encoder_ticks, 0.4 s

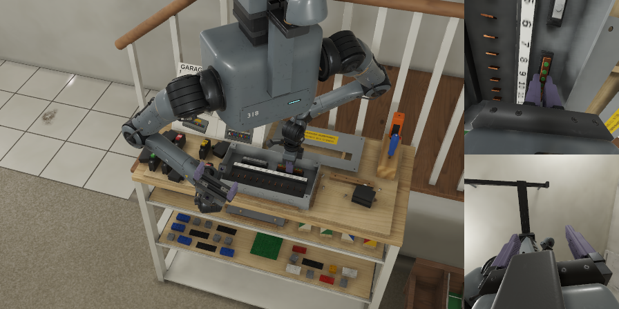R joints -43 23 -21 131 44 72 142, 240 -246 565, 38 0 92, 73 62 -30, 94. L joints -19 45 -100 102 45 -51 109, -125 190 42, 0 0 -100, -75 66 0, 11. Torso joints 698. Base. Camera 1128 -541 1625, -65 25 -72, 38 92 -3
1557,2307,1812,3536,2547,2871,3669,94,1828,2556,913,3210,2557,1465,3283,11,698,0,0,2048

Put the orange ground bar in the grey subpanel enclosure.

1556,2308,1814,3538,2548,2869,3670,94,1827,2547,924,3187,2533,1474,3302,0,697,0,0,2048
